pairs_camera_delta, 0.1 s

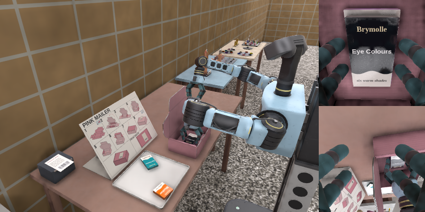R 223 -64 1441, -18 98 11, 80 21 -56, 53, tips 19 -35 131, 19 35 131, -19 34 131, -19 -35 131. L 182 184 1289, 1 89 45, -88 -21 44, 62, tips 19 39 131, 19 -39 131, -19 -39 131, -19 39 131. Base. Camera 789, -2 -89 -46

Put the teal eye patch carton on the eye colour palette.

R: position x=+0 y=+0 z=+0 grip=+1 thumb thumb_x=+0 thumb_y=+0 thumb_z=+0 index index_x=+0 index_y=+0 index_z=+0 middle middle_x=+0 middle_y=+0 middle_z=+0 ring ring_x=+0 ring_y=+0 ring_z=+0 | L: grip=+5 thumb thumb_x=+0 thumb_y=+3 thumb_z=+0 index index_x=+0 index_y=-3 index_z=+0 middle middle_x=+0 middle_y=-3 middle_z=+0 ring ring_x=+0 ring_y=+3 ring_z=+0 | base forward=+0 left=+0 turn_left=+0.0
